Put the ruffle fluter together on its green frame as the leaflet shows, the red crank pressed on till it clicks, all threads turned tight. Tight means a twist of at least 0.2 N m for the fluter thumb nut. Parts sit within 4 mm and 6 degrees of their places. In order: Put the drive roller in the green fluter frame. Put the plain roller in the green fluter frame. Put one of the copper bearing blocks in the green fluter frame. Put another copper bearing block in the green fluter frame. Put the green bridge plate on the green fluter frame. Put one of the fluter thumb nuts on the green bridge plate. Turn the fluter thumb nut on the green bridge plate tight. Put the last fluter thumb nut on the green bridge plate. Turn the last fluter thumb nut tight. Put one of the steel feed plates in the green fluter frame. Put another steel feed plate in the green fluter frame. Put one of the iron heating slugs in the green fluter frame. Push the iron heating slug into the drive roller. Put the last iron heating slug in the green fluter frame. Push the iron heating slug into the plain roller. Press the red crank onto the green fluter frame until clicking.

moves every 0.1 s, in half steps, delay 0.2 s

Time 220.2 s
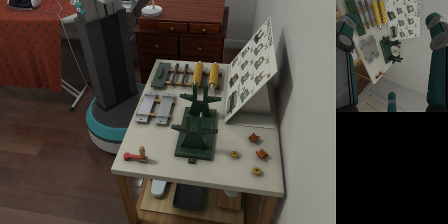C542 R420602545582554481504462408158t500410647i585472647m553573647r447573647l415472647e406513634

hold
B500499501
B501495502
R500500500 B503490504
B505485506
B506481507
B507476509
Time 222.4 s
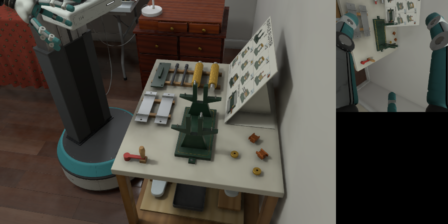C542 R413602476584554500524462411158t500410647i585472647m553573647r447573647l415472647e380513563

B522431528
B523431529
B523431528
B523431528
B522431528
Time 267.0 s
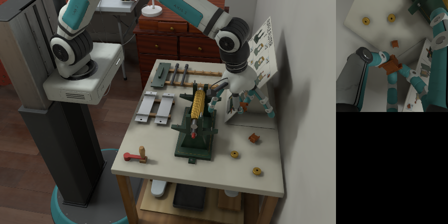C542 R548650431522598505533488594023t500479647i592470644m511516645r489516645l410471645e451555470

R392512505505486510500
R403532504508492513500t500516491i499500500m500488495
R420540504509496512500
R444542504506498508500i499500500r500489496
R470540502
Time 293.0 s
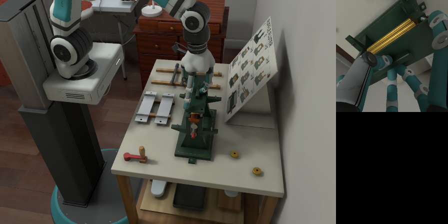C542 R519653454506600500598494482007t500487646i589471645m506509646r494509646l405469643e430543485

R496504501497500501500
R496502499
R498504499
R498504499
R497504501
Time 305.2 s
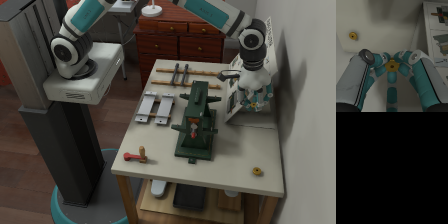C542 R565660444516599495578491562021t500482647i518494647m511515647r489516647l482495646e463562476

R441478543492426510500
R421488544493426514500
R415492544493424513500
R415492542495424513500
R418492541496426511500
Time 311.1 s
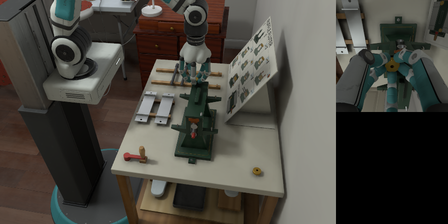C542 R517659476499600500523500403021t500482647i518494647m511515647r489515646l483494646e431543489

R497498497500602500500
R497498497500602500500
R497498497500602500500
R497498497500602500500t500513493i484505491m488486490r510486491l515505492
R495498496500602500500t500506497i492502497m494493496r505493496l507502497
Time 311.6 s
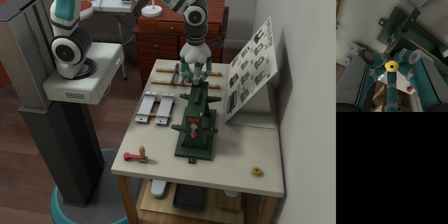C542 R517659476500600501431500427021t500482647i518494647m511515647r489515646l483494646e431543489

R495498496499602502500t500499500i500499500m501500500r501500500l501500500
R497498497499576502500i501500500r500501500l500500499
R497500497498532499500m501501500l500500499
Rt500500499i501500499r499500499l500500499
R496498499500500500500t500499499i502500499m501502499r499501499l499499499
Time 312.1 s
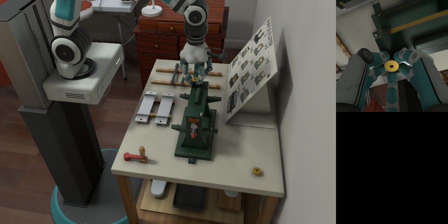C542 R517659476500600500400500492025t500479648i519493647m512515647r488517647l480494647e431543489

Rt500495499i505498499m503505499r497504499l496498499
Rt500494499i505498500m503506500r496505500l493498500
Rr498504500l495499500
Rt500499500m501502500l498500500
R498498499500472500500i501500500l501500500
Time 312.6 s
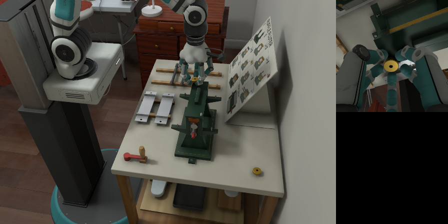C542 R517659476499600500400499492036t500473646i524492646m515521647r485521646l475492646e431543489

R498498499500430500500
R498498499500406500500
R499498497500400500500
R497498497502398501500
R496498499502398501500
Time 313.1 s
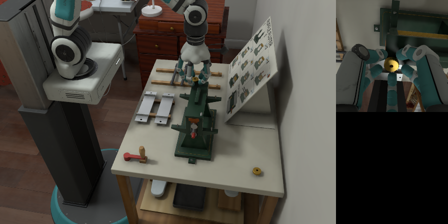C542 R517659476499600500419499442036t500474647i524492646m515521646r485521646l475492646e431543489

R498498499501398498500
R498498499501398498500
R496498499500398500500
R497498497500398500500
R498498499500398500500
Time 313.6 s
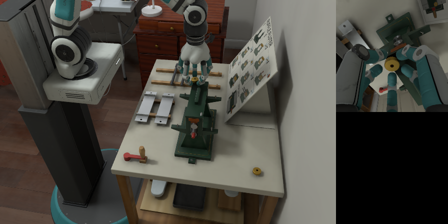C542 R517658476500600500513500401036t500474647i525492646m515521646r485521646l475492646e430543489

R498498499500398500500
R498498499500398500500
R499498497502398501500
R497498497502398501500
R496498499500398500500
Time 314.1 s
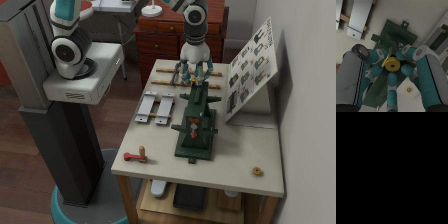C542 R517658476500600500590500456036t500474647i525492646m515521646r485521646l475492646e431543489

R498498499500398500500
R498498499500398500500
R498498499500398500500
R496498499501398498500
R496498499501398498500
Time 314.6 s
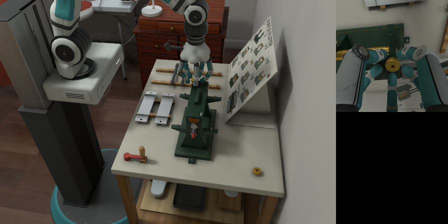C542 R517658476499600500586501551036t500474647i525492646m515521646r485521646l475492646e431543489

R496498499500398500500
R498498499500398500500
R499498497500398500500
R499498497500398500500
R498498499500398500500
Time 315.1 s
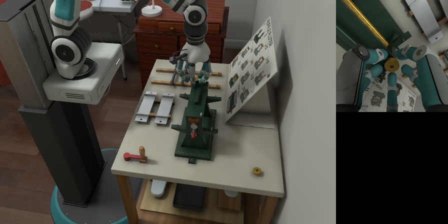C542 R517658476499600500505500600036t500474647i525492646m515521646r485521646l475492646e431543489

R496498499500398500500
R496498499501398498500t500503500i498501500m499498500r501498500l502501500
R498498499501398498500t500505500i496502500m498496500r502497500l504501500
R498498499500410500500t500505500
R498498499500450500500t500505500i496501500m497496500r502497500l504501500
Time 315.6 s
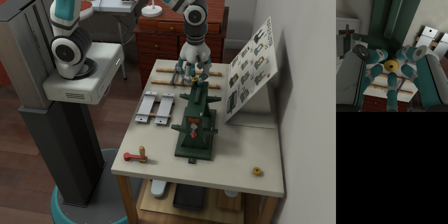C542 R517658476500600500426500567034t500475647i524492646m515520646r485521646l476492646e430543489

R497498497500486500500t500505500i496501500m497496500r502497500l504502500
Rt500501500i496501500m497496500r502497500l504502500
R496500499i495501500m497496500r502496500l499500500
R496500499500514500500t500499499i495502500m499500500r499500500
R496500499500552500500t500505498i496501498m497496498r502497498l506502498
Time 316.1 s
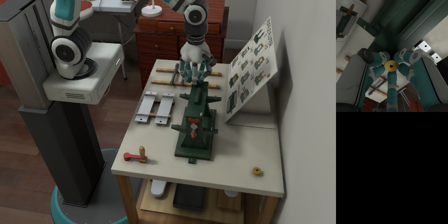C542 R517658476499600500408500540024t500479647i518494647m511515647r488517647l480493647e430543489

R498500499500586500500t500510496i490504494m493491494r506491495l514504494
R498498499500600500500t500513494i486506490m490487490r510486491l519505490
R498498499500602500500t500513494i484506490m488485489r511485490l520505489
R498498499500602500500t500512493i484506490r510485490l520504489
R499498497500602500500m487487489
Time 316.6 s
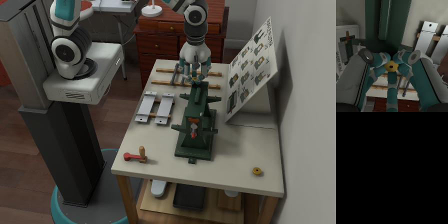C542 R516658476499600500452500588021t500482646i516495646m511513646r489516646l481495647e431543489

R499498497500604500500
R499498497500604500500t500512494l520503489
R499498497500602500500
R499498497498602499500
R499498496498602499500
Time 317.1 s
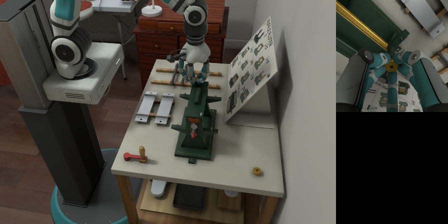C542 R516659476499600500547500588021t500482646i516495646m511514646r489516646l481495646e431543489

R499498496500602500500
R498498495500602500500
R498498495500602500500i484506490m486487489r509484490l520502489
R498498495500602500500
R498498495500602500500
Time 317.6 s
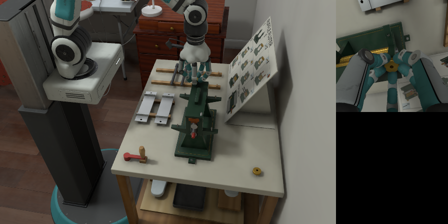C542 R517659476499600500600501510021t500482646i516495646m512514646r489516646l481495646e431543489

R496498494500602500500
R496498494500602500500
R496498494500602500500t500512494m485488490r509485491
R496498494500604500500
R493498495500604500500
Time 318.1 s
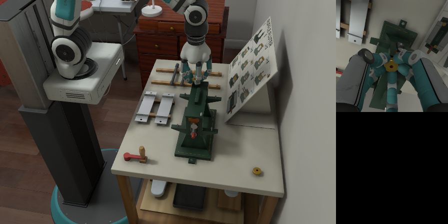C542 R517659476500600500563501423021t500482646i516495646m511514646r489516646l481494646e431543489

R493498495500602500500
R493498495499602502500
R492498497499602502500
R494498498500602500500
R494498498500602500500
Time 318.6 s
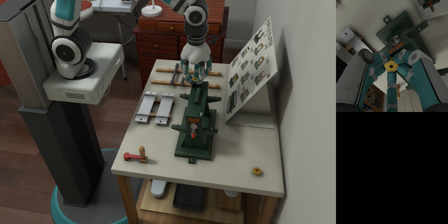C542 R517659476500600500461500408021t500481647i516495646m511514646r489515646l481494646e431543489

R494498498499602502500t500510495i487505492m489490492r508489493l515503492
R494498498499602502500t500504498i495502497m495496497r503496497l506501497
R494498498500600500500t500499500i501500500m500501500r500501500l501500500
R494498500500566500500m500501500l500499500
R496498499499526502500i501500500m500501500r499500500
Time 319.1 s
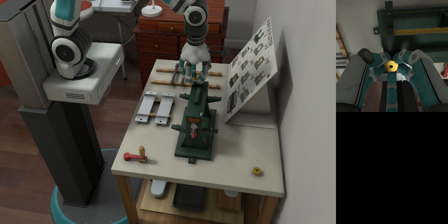C542 R517659476500600501402500481023t500480647i517494646m511514647r488516646l480494647e430543489

R498500499t500500499m500501500r499501500l500500499
Rt500498499i502500499m501502499r498502500l498499499
Rt500494499i506498499m504506499r497505500l494498499
Rt500494500i507498500m504506500r497504500
Rt500497500i505499500m503504500r499502500l497499500
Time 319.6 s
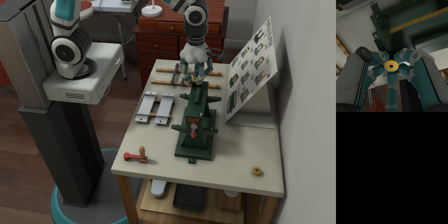C542 R517659476499600500400499493029t500477646i520493646m513517646r486519646l477493646e431543489

R496498499501482498500i502500501m501501501l500500501
R496498499501442498500
R499498497500412500500
R499498497500400500500
R498498499500398500500
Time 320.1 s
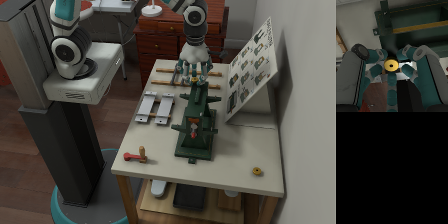C542 R516659476500600500407500464036t500474646i525492647m516521647r485521646l475492647e431543489

R496498499500398500500
R496498499501398498500
R498498499501398498500
R499498497500398500500
R499498497500398500500
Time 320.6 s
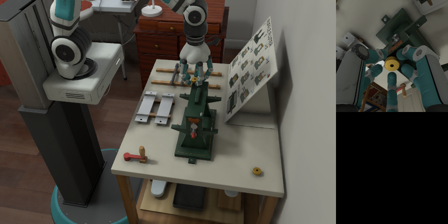C542 R517659476500600500488500401036t500474646i525492647m516521647r485521646l475492647e430543489

R496498499500398500500
R496498499500398500500
R498498499500398500500
R498498499500398500500
R498498499500398500500
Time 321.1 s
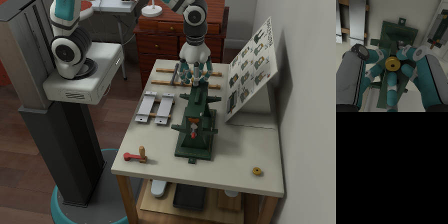C542 R517659476500600500569500428036t500474646i525492647m516521647r485521646l475492647e430543489

R499498497502398501500
R499498497500398500500
R496498499500398500500
R496498499500398500500
R498498499500398500500
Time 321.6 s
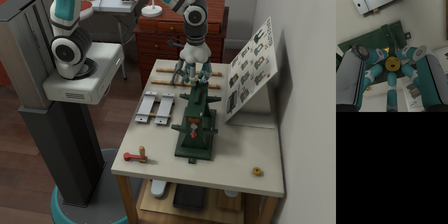C542 R517659476500600500598500518036t500474646i525492647m516521647r485521646l475492647e431543489

R498498499500398500500
R496498499500398500500
R496498499500398500500
R498498499500398500500
R499498497500398500500
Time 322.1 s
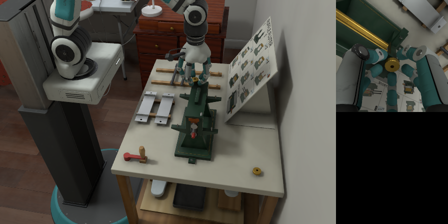C542 R517658476499600500539500592036t500474646i525492647m516521647r485521646l475492647e431543489

R497498497500398500500
R496498499501398498500
R498498499501398498500t500501501i498500500m498498500l502501500
R498498499500398500500t500504501i495501500m496496500r502497501l506502500
R498498499500402500500t500505500m496496500
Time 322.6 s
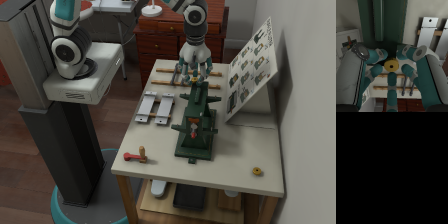C542 R517658476500600500437500578035t500474647i525492647m515520647r485521646l475492647e430543489

R496498499500436500500t500506499i495502499m496495499r503496500l506502499
Rt500506500i495502500m497495500r503495500l506502500
Rt500505500i495502500m497495500r503495500l501501499
Rt500500499i495502500m500500499r502497500
R497500497500504500500t500504497i496501497m496495496r503495497l508503496
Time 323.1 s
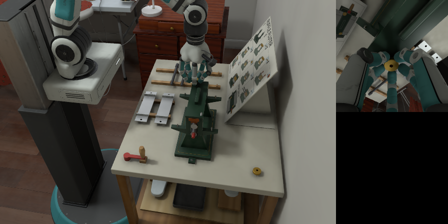C542 R517658476500600500408500540024t500480647i519494647m511516648r488517647l480493648e430543489

R498500499500540500500t500510495i490503494m493490493r507490493l515505493
R498498499500580500500t500512495i488504493m491488493r509488492l518505492
R499498497500598500500i487505492m491487492r509488491
R497498497500602500500t500512494i485506491m489486491r509486491l519504490
R497498497500602500500t500513493i483506490m487484489r510484489l521504489
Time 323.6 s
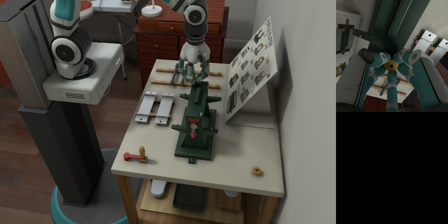C542 R517658476499600500432500573021t500481647i517494646m511515647r489516647l481495647e431543489

R497498497500602500500l521503488
R497498497500602500500
R497498497500604500500
R497498497500604500500
R497498497500602500500
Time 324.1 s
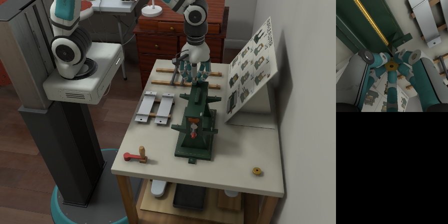C542 R517658476499600500523500597021t500482646i517494646m511515647r489516647l481495647e431543489

R497498497500602500500
R497498497500602500500
R497498497500602500500
R498498495500602500500i483507490r510483489l521502489
R498498495500602500500
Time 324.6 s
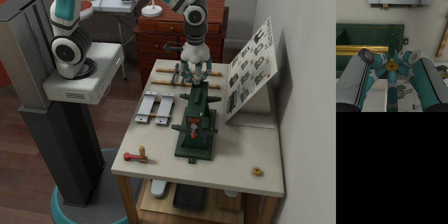C542 R517658476500600500594500534021t500482646i517494646m511515647r490516647l482495647e430543489

R495498496500602500500
R495498496500602500500
R495498496500602500500
R495498496500602500500
R495498496499602502500
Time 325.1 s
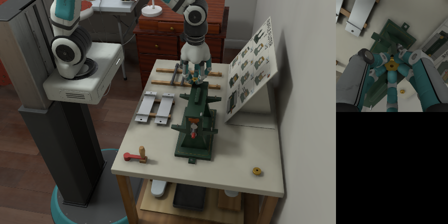C542 R517658476500600500581500441021t500482647i517495646m511515647r490515646l482494647e430543489

R495498496499602502500
R495498496500602500500
R494498498500604500500i483508489r509484490l520503489
R494498498500604500500
R494498498500602500500
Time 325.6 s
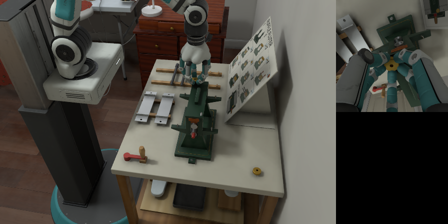C542 R517659476500600500485500401021t500481647i517494647m510515647r490515646l482494647e431543489

R494498498500602500500
R496498499500602500500t500513493i483507489m489485489r509486490l519503489
R496498499500602500500t500506497i492503496m494493496r505493496l510502496
R496498499500602500500t500499500i500500501m500500501r501500500l501500500
R496498499500578500500i501500500m500501500r500501500l500500499
